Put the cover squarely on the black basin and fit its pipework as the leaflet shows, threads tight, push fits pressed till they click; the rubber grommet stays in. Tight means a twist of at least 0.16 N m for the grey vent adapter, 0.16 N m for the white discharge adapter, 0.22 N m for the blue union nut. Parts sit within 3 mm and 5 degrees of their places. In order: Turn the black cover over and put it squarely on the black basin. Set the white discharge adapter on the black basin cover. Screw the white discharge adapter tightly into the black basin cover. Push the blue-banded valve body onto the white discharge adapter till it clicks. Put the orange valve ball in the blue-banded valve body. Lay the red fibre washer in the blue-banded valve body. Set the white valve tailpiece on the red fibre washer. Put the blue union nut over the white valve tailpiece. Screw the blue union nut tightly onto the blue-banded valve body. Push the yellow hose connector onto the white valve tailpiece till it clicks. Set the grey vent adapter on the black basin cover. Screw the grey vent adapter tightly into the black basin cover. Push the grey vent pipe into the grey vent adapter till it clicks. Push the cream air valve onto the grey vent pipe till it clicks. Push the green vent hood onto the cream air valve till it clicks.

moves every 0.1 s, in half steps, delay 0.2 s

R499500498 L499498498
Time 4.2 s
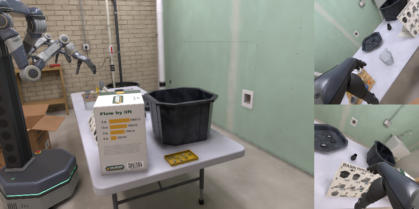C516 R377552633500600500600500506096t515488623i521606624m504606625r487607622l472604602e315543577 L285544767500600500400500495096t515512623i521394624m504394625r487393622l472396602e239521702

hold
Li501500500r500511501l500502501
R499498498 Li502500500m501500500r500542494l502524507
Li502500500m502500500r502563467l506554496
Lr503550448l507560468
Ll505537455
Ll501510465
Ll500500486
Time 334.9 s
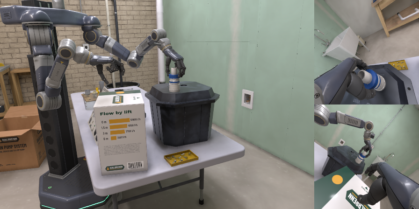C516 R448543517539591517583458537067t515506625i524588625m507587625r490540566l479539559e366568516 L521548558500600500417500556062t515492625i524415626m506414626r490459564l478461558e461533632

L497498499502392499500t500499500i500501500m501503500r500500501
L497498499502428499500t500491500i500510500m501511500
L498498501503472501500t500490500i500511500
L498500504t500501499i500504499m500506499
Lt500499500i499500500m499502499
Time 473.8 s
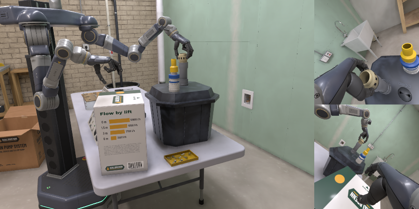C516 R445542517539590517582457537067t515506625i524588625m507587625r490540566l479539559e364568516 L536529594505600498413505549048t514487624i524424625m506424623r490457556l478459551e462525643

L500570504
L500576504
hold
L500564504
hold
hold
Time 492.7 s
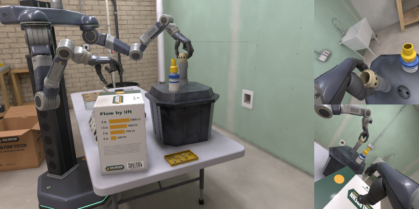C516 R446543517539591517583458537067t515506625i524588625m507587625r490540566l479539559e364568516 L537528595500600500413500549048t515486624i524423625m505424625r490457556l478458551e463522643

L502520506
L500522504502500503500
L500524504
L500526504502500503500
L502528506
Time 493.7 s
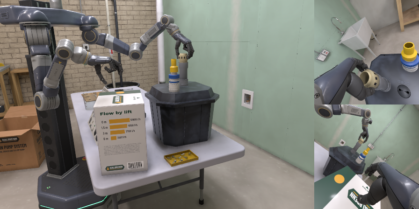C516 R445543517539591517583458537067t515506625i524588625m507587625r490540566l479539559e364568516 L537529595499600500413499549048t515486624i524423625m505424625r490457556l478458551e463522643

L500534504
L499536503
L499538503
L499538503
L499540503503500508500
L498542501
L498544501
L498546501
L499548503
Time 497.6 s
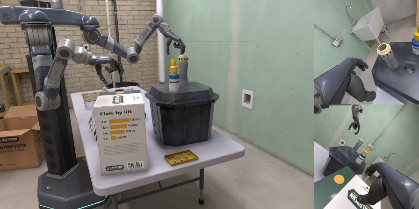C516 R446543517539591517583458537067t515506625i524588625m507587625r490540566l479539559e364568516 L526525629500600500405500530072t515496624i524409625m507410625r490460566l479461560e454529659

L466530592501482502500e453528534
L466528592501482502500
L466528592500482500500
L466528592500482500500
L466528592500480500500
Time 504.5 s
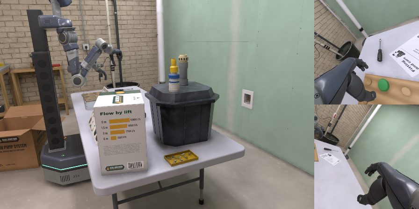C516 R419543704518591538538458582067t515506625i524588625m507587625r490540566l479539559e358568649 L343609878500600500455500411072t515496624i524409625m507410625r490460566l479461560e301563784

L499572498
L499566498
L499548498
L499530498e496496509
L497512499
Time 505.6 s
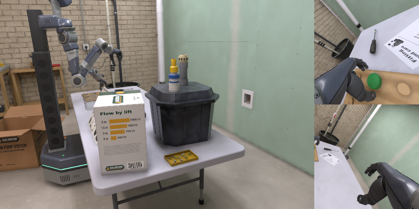C516 R419543704518591538538458582067t515506625i524588625m507587625r490540566l479539559e358568649 L342633878500600500455500411072t515496624i524409625m507410625r490460566l479461560e303562785

L501518497
L501536497
L501538497
L499530498t500493500i500505500m500504500
L499516498t500486500i500513500m500512500
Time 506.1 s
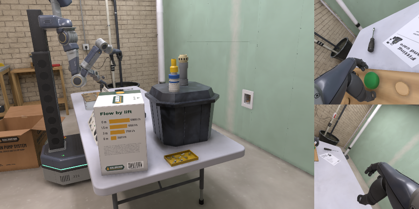C516 R419543704518591538538458582067t515506625i524588625m507587625r490540566l479539559e358568649 L343638878500600500455500411072t515496624i524409625m507410625r490460566l479461560e303562787

Lt500486500i500513500m500512500
Lt500488500i500512500m500512500
Lt500501500i499500500m499500500
Lt501485498i499506499m499505498r500500499l500500499
Lt503468492i498514497m499513496r500500497l501500497
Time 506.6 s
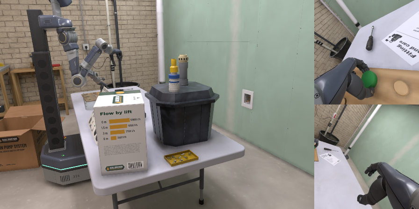C516 R419543704518591538538458582067t515506625i524588625m507587625r490540566l479539559e358568649 L343642878500600500455500411050t515486624i524422626m507421625r490460566l479461560e304561788

Lt504458487i498521496m500519495
Lr500500497l501499497
Lt504459486i498524495m500521494r500500497l501500497
Lt504459486r500500497l500500498
Lr500500497l500500498
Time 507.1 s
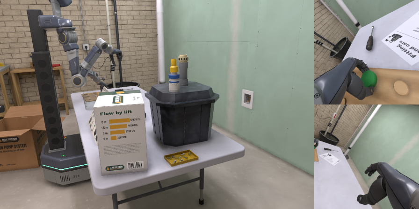C516 R419543704518591538538458582067t515506625i524588625m507587625r490540566l479539559e358568649 L343642878500600500455500411047t515483624i524421625m506421625r490460562l479460556e304561788

hold
L499494498i497523495r500499497l500499498
L499474498500502500500
L499448498500504500500
L499422498500506500500r499499499l500499499
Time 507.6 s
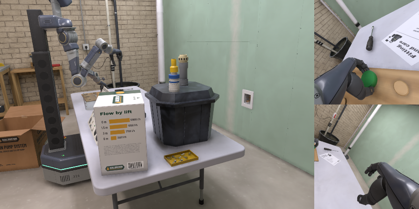C516 R419543704518591538538458582067t515506625i524588625m507587625r490540566l479539559e358568649 L343641878500600500454500411047t515484624i524422625m506421625r491460558l479460553e304561788

L502404496500508500500
L507394496500512500500
L511394491500512500500r500498499l500499499
L519396485500514500500
L526400481498514501500e491492515
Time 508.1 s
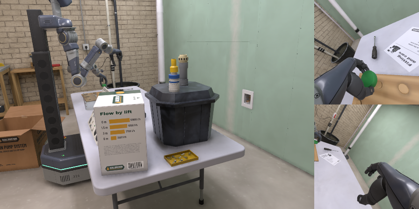C516 R419543704518591538538458582067t515506625i524588625m507587625r490540566l479539559e358568649 L344617877500600501447501415047t515484624i524422625m506421625r490458557l478459552e302563783

L535402477497516499500
L544406472499516498500
L551412465500518500500
L558418461500518500500
L563424458500518500500
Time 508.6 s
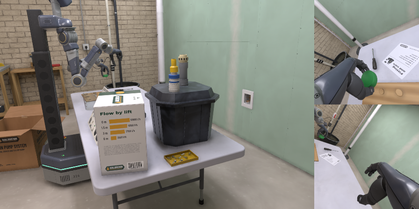C516 R419543704518591538538458582067t515506625i524588625m507587625r490540566l479539559e358568649 L353590871500600501436501423047t515484624i524422625m506421625r490457556l478458551e301562786

L566430455499518498500
L568434454499518498500
L571436452498518501500
L571436452500518500500e524474542
L571436452500518500500e526472541
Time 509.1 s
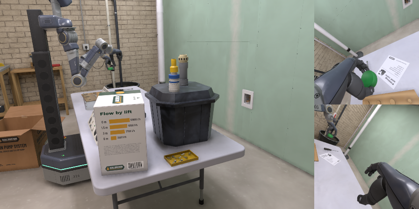C516 R419543704518591538538458582067t515506625i524588625m507587625r490540566l479539559e358568649 L372571859500600500423500436047t515484624i524422625m506421625r490457556l478458551e305558793

L570438450499516498500e535468540
L570436450499516498500
L571436452500518500500
L571438452500518500500t503458485
L570438450500516500500
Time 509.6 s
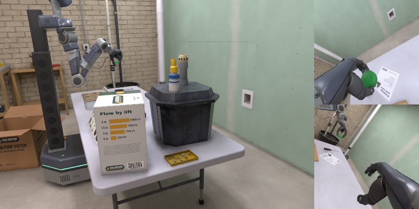C516 R419543704518591538538458582067t515506625i524588625m507587625r490540566l479539559e358568649 L392553846500600500414500449047t515484624i524422625m506421625r490457556l478458551e313550804

L570436450499516498500
L571436452499516498500
L571436452500514500500
L570436450502514499500
L570436450501516497500
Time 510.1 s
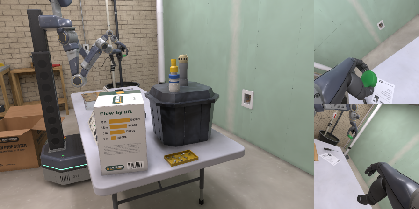C516 R419543704518591538538458582067t515506625i524588625m507587625r490540566l479539559e358568649 L412536833500600500407500464047t513483624i524422625m506421625r490457556l478458551e329537812

L570438453499516498500e560438502
L566440455500514500500
L554450461502512499500
L540462470501510497500
L521480484
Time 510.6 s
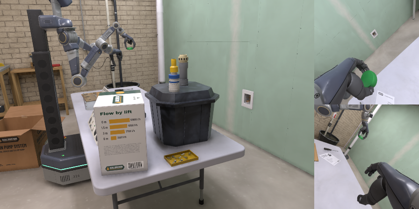C516 R419543704518591538538458582067t515506625i524588625m507587625r490540566l479539559e358568649 L432520821500600500403500477047t513483624i524422625m506421625r490457556l478458551e347521813

L504492495
L497498499500500500500
hold
hold
hold
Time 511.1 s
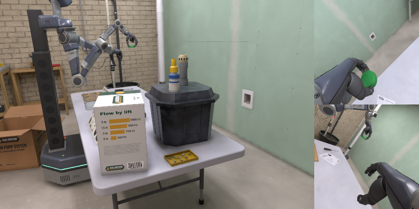C516 R419543703518591538538458582067t515506625i524588625m507587625r490540566l479539559e358568649 L436516818500600500402500480047t513483624i524422625m506421625r490457556l478458551e352516811

hold
L497500499
hold
hold
L497498499t505458486
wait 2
B501498499
B503493494
B506485487
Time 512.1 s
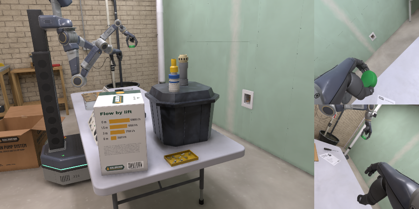C516 R419543703518591538538458582067t515506625i524588625m507587625r490540566l479539559e358568649 L436516818500600500402500480047t514484624i524422625m506421625r490457556l478458551e352516811

B510477480
B513470474
B515463468
B517457463
B520452458
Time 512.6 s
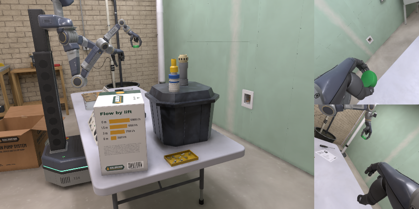C516 R426543690520591537543458580067t515506625i524588625m507587625r490540566l479539559e362568639 L450516803500600500401500486047t514484624i524422625m506421625r490457556l478458551e366516801

B521447454
B522443450
Lt506458485 B524440448
B525438446
B525436445
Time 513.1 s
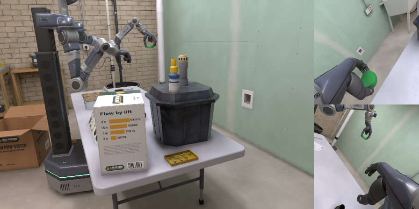C516 R443543648526591533556458571067t515506625i524588625m507587625r490540566l479539559e371568608 L485517756500600500400500503047t514484624i524422625m506421625r490457556l478458551e401516768

B524436444
B524437445
B524438446
B523441449
B522445452
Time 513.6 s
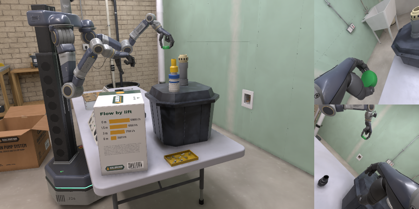C516 R453543591532591527570458558067t515506625i524588625m507587625r490540566l479539559e374568568 L517517687500600500403500524047t515484624i524422625m506421625r490457556l478458551e438516717

B520449456
B519454460
B516460465
B514467471
B511474477
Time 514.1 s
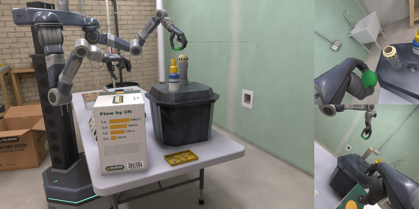C516 R452543541537591521579458544067t515506625i524588625m507587625r490540566l479539559e370568534 L532516625500600500409500541047t515484624i524422625m506421625r490457556l478458551e460516669

B508481483
B505489490
hold
hold
hold
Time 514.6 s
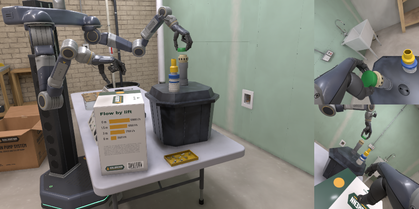C516 R448543520538591518582458538067t515506625i524588625m507587625r490540566l479539559e367568519 L535516596500600500412500548047t515484624i524422625m506421625r490457556l478458551e467516646

hold
hold
hold
Lt503458485m500520495
hold
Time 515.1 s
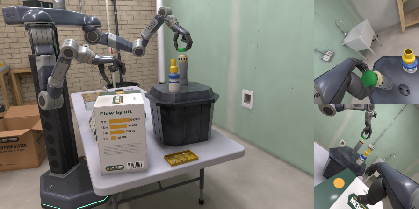C516 R449543521538591518582458538067t515506625i524588625m507587625r490540566l479539559e367568519 L535516597500600500412500548047t515484624i524422625m506421625r490457556l478458551e467516646

hold
hold
L500504496
L501512490
L501518490
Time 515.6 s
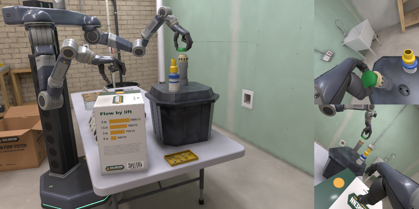C516 R449543520538591518582458538067t515506625i524588625m507587625r490540566l479539559e367568519 L535516597500600500412500548047t513483624i524422625m506421625r490457556l478458551e467516646

L500520493
L500518496
L499516498
hold
hold
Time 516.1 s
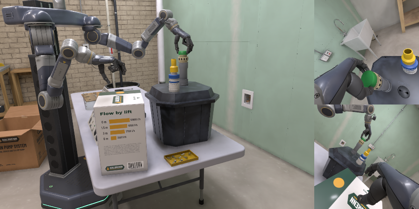C516 R449543520538591518582458538067t515506625i524588625m507587625r490540566l479539559e367568519 L536521595500600500412500548047t513483624i524422625m506421625r490457556l478458551e466519645

hold
hold
L498504501
L498508501t506458486m500521494
L497510502501500502500
L497510502
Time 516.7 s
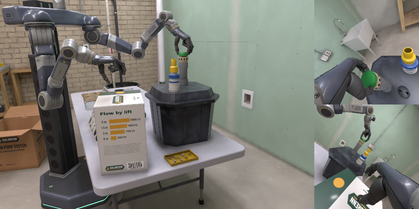C516 R449543520538591518582458538067t515506625i524588625m507587625r490540566l479539559e367568519 L536523595500600500412500548047t513483624i524422625m506421625r490457556l478458551e466520645

L498514501501500502500
L499518503
L499522503500500504500
L499526503
L499532503503500505500
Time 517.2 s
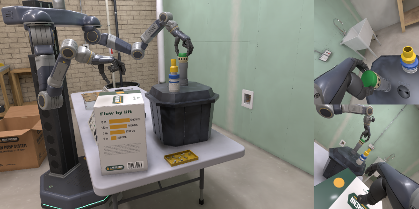C516 R448543520539591518582458538067t515506625i524588625m507587625r490540566l479539559e367568519 L536524595500600500413500548047t514483624i524422625m506421625r490457556l478458551e466520645

L499534506
hold
hold
L498524504
L497516502500498504500t503468491i498517497m500516496
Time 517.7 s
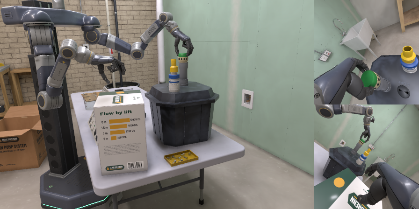C516 R448543520539591518582458538067t515506625i524588625m507587625r490540566l479539559e367568519 L536524595500600500413500549047t514483624i524422625m506421625r490457556l478458551e466521645

L498508501500500500500t501489498i499506499m500506499
L497502502499500498500t500501500i500499500m500499500
L496500500t500502500i500498500m500498500
Lt500502500i500497500m500497500
Lt500503500i500496500m500496500
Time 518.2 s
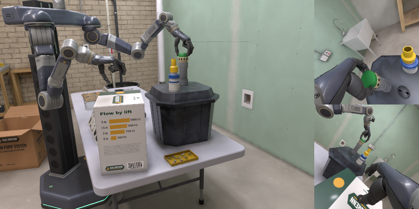C516 R449543520538591518582458538067t515506625i524588625m507587625r490540566l479539559e367568518 L536524595500600500413500549049t514485624i524421625m506420625r490457556l478458551e466521645

Lt501511500i500489500m500488500r500502504l501502502
Lt501509500i500492500m500491500r500501503l500501503
Lt501505500i500497500m500497500r500502507l501502506
L498492501m500502500r500500504l500501503
L498470501r500500504l501502503
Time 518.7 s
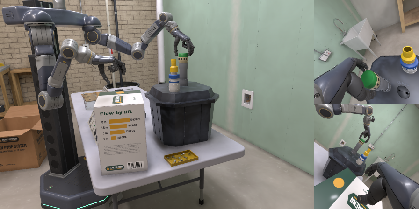C516 R449543520538591518582458538067t515506625i524588625m507587625r490540566l479539559e367568519 L536524595500600500412500548070t515495624i524410625m506409625r490458559l478459553e465521645

L496450509r500500502l501501503
L493446533r500500502
L488456560r500500502
L487480580r500501501e490496547
L486498590r500501501l500500501
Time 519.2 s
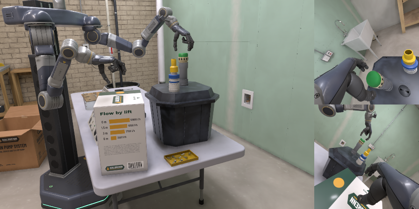C516 R449543520538591518582458538067t515506625i524588625m507587625r490540566l479539559e367568519 L536516598500600500412500548069t515495624i524411625m506411625r490459564l479461558e467516646

L484506593
L484506591
L485506588
L486506582
L488504567
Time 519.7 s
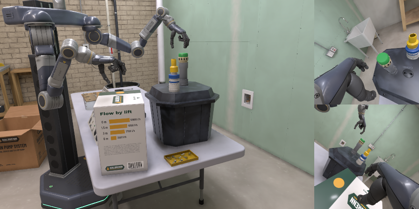C516 R449543520538591518582458538067t515506625i524588625m507587625r490540566l479539559e367568519 L532514622500600499412501548069t515495624i524411625m506411625r490460566l479461560e462519659

L491502546
L494500520
L496500505
hold
hold
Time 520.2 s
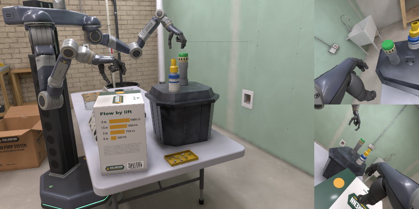C516 R449543521538591518582458538067t515506625i524588625m507587625r490540566l479539559e367568518 L530516638500600499412501548069t515495624i524411625m506411625r490460566l479461560e458521666

hold
hold
L498496497
hold
hold
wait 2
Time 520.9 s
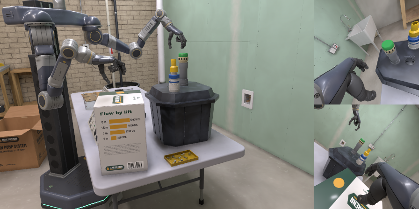C516 R449543520538591518582458538067t515506625i524588625m507587625r490540566l479539559e367568518 L530516638500600500412500548069t515495624i524411625m506411625r490460566l479461560e458520666

hold
hold
hold
hold
hold
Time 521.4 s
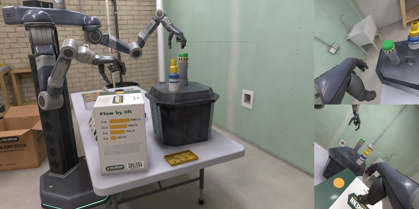C516 R449543520538591518582458538067t515506625i524588625m507587625r490540566l479539559e367568519 L530516638500600500412500548069t515495624i524411625m506411625r490460566l479461560e458520666

hold
hold
hold
hold
hold
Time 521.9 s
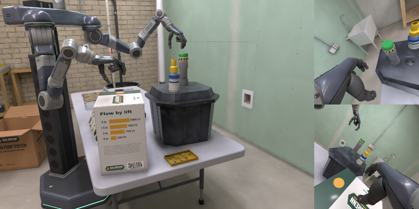C516 R449543520538591518582458538067t515506625i524588625m507587625r490540566l479539559e367568519 L530516638500600500412500548069t515495624i524411625m506411625r490460566l479461560e458520666

done
